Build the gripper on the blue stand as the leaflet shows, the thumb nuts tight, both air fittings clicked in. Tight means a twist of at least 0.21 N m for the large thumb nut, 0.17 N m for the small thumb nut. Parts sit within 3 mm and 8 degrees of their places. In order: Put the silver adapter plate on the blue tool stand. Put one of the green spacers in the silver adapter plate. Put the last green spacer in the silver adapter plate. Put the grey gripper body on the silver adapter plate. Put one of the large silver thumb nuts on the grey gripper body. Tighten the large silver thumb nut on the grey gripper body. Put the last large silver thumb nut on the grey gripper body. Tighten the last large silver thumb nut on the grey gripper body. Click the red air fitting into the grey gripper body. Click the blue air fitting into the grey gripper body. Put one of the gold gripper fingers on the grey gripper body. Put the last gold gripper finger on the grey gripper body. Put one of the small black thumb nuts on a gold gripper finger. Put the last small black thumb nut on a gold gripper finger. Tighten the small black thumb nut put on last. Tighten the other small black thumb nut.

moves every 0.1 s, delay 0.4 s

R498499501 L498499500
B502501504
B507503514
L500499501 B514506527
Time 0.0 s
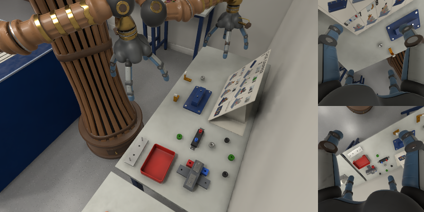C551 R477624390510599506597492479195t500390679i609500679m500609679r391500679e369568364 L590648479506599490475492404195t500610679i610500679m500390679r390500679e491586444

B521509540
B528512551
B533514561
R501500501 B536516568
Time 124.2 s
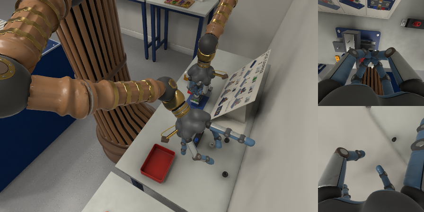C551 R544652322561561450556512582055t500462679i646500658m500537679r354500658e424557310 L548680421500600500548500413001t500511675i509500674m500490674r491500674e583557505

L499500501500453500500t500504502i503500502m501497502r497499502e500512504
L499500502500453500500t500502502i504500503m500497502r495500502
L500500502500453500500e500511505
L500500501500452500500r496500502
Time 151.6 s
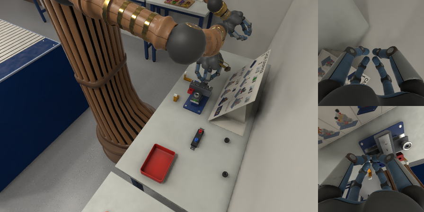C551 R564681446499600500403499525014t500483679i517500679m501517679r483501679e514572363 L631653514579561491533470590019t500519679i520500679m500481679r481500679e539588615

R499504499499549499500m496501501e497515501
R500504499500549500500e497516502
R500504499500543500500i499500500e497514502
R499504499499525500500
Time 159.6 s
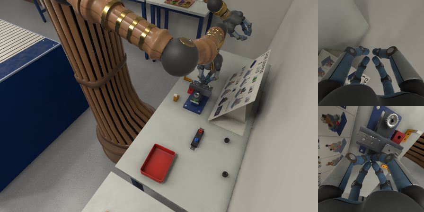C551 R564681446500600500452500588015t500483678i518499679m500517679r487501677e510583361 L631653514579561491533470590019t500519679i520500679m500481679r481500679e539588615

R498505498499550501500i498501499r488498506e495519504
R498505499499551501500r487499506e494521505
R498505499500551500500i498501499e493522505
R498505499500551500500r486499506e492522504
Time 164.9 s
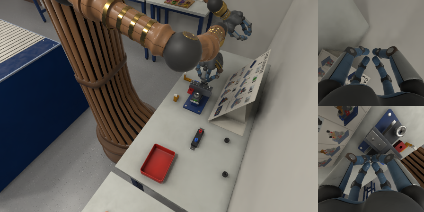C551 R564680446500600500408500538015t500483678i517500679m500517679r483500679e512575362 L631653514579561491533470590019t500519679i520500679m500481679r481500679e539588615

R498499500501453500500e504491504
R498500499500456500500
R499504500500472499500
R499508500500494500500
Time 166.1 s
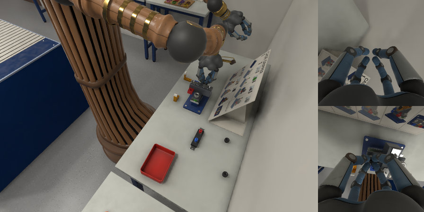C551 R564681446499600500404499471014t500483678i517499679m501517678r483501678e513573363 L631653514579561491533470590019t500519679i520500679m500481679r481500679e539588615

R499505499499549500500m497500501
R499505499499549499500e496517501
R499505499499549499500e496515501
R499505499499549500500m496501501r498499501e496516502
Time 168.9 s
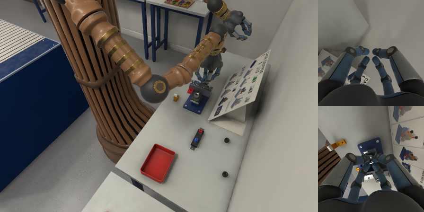C551 R564681446499600501478500402015t500483678i515500678m500517679r482501679e490627374 L631653514579561491533470590019t500519679i520500679m500481679r481500679e539588615

Ri502500501r496497503
Ri500499500
R499504499i499499500r496497503
R500500499
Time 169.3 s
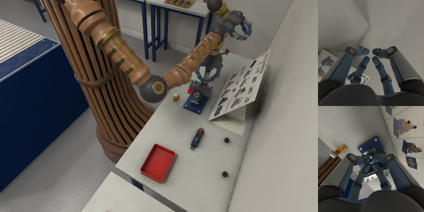C551 R564681446499600500473500404014t500483679i517501679m500517679r483502679e490627374 L631653514579561491533470590019t500519679i520500679m500481679r481500679e539588615

R500496499500498499500r495496503
R499495500500481499500r496496502
R498497500500461500500r499498500e511480488
R498498499500450500500r502501498
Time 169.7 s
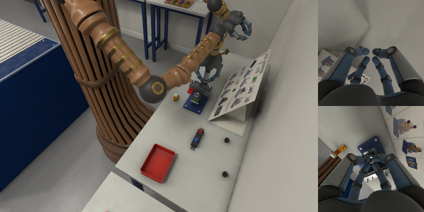C551 R564681446499600500473500404014t500483679i517500679m500517679r483501680e490627374 L631653514579561491533470590019t500519679i520500679m500481679r481500679e539588615

R499498498500448500500r503502498e513475486
R499499499501448500500r502502498
R499499499501448500500r501501499e512475490
R498499500500448500500
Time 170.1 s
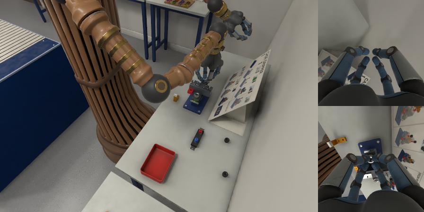C551 R564680446500600500523500403014t500483679i517500679m500517679r481498681e494621370 L631653514579561491533470590019t500519679i520500679m500481679r481500679e539587615

R499499500500449500500e512476493
R498499500501450501500
R499499499501451501500e510478495
R499499499500451500500
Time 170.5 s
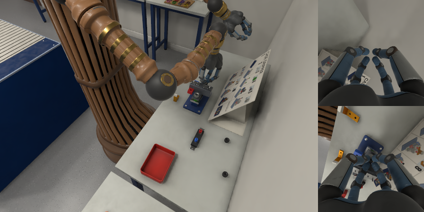C551 R564680446500600499585499448014t500483679i517500679m500517679r483500679e498610365 L631653514579561491533470590019t500519679i520500679m500481679r481500679e539587615

R499499499500450500500
R498499500500450500500e509481498
R499499499500451500500
R499499499500451500500e509481500
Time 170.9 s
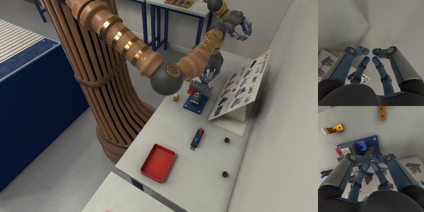C551 R564680446500600499598500520014t500483679i517500679m500517679r483500679e503601362 L631653514579561491533470590019t500519679i520500679m500481679r481500679e539587615

R499499500501450501500
R498499500501450501500e508482501
R498499499500451500500
R499499499500452499500
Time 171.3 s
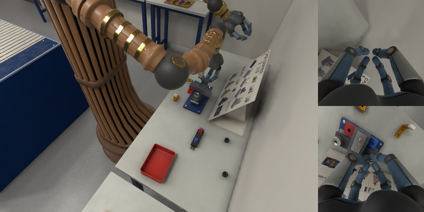C551 R564680446500600499557500582014t500483679i517500679m500517679r483500679e506592361 L631653514579561491533470590019t500519679i520500679m500481679r481500679e539588615

R499499500500452500500e507486503
R498499499500452500500
R499499500500453500500e506485502
R498499499500453500500
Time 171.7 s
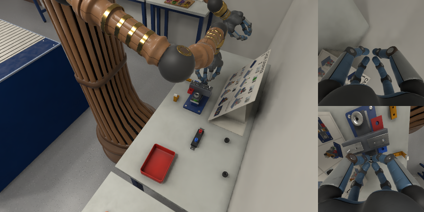C551 R564680446500600500486500599014t500483679i517500679m500517679r483500679e508586360 L631653514579561491533470590019t500519679i520500679m500481679r481500679e539588615

R499499500500452500500
R499499500500452500500e504489502
R498499500501453500500
R498499499500453500500e504488502
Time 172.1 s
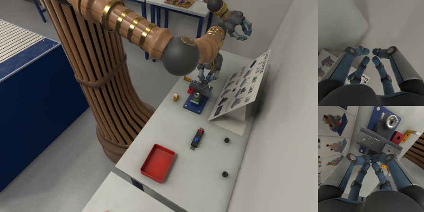C551 R564680446500600500430500572014t500483679i517500679m500517679r483500679e511580361 L631653514579561491533470590019t500519679i520500679m500481679r481500679e539588615

R499499499500452500500
R499499499500452500500e505491505
R499499499500453500500
R498499500500454500500e504491504
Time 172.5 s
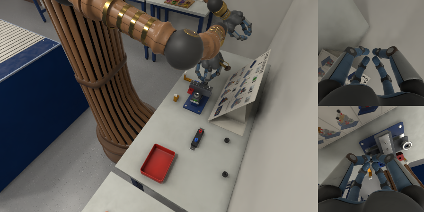C551 R564680446500600500400500508014t500483679i517500679m500517679r483500679e512575362 L631653514579561491533470590019t500519679i520500679m500481679r481500679e539588615

R498499500501469500500
R499499500501488500500
R498500499500498500500
hold
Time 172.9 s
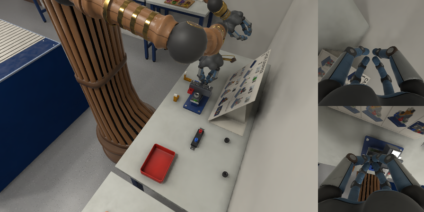C551 R564680446500600499426499433014t500483679i517500679m500517679r483500679e514569363 L631653514579561491533470590019t500519679i520500679m500481679r481500679e539588615

hold
R499499500
R499501500
R499506500
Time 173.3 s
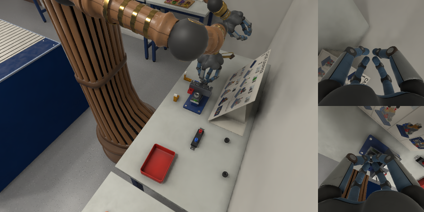C551 R564680446500600500433500425014t500483679i517500679m500517679r483500679e514569363 L631653514579561491533470590019t500519679i520500679m500481679r481500679e539588615

R498509499500507500500
R498507499500526500500e499509501
R499508499500543500500e498513501
R499509499500549500500m498501501e497516500
R499509499500550499500e495518498
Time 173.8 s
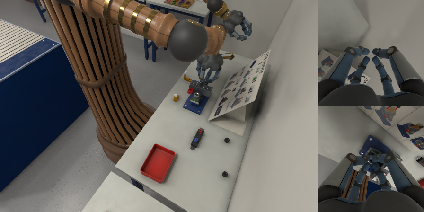C551 R564681446500600500430500428013t500483679i517500679m501516678r483500678e514570363 L631653514579561491533470590019t500519679i520500679m500481679r481500679e539588615

R499509499500550499500t500500499i499500499e496518500
R499510499500549500500m497502501r499501501e496518501
R499510499499549500500e496519501
R499510499499550499500m496502502r498501502e495521501
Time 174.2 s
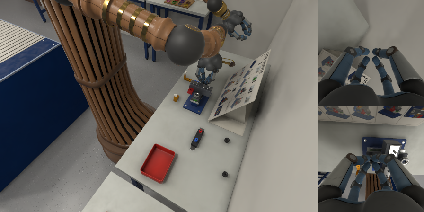C551 R564681446499600500401500488013t500483679i517500679m501516678r484500678e513574362 L631653514579561491533470590019t500519679i520500679m500481679r481500679e539588615

R499511499499550499500e494520500
R499511499500550500500t500503499i494500497m497497499r502500499e495520502
R499511498499549500500t500507496i487500493m497491495r509501495e494521502
R499512498499549500500t500511494i482501490m497486492r514501492e494522503
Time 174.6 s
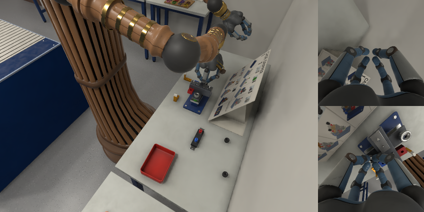C551 R564681446499600500419499558014t500483678i518500679m502516678r485500678e511580361 L631653514579561491533470590019t500519679i520500679m500481679r481500679e539588615

R499512498499550500500t500509495e493522502
R499512498499550500500t500509494i481501489m497483490r517501490e493523503
R499513498499550500500t500511494i479501488m498481489r519501489e492525504
R499513498500550500500e492524504
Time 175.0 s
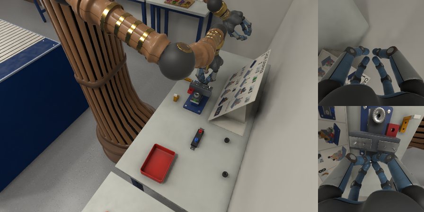C551 R564682446499600500479499598010t500486677i517499678m503515677r485499677e508587361 L631653514579561491533470590019t500519679i520500679m500481679r481500679e539588615

R499513498500549500500t500512493i477501487m498480488r521502488e491524504
R498514499499550500500i478501487r520502488e491526506
R498514499499551500500t500511493m498481488e490527507
R498514499500552500500i479501488m498482489r519502489e488528506
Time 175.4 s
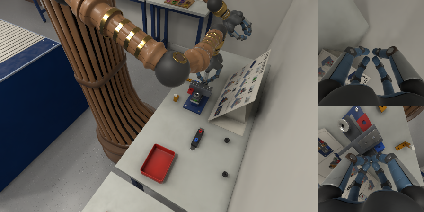C551 R564682446500600500551500586009t500486677i517499678m502515677r485498677e505594361 L631653514579561491533470590019t500519679i520500679m500481679r481500679e539588615

R498515499500552500500i480501488e488528507
R498514499500552500500i479501488e488529509
R498514499500552500500t500512493i478501487m498481488r520502488e487529510
R499514500500553500500e486529511
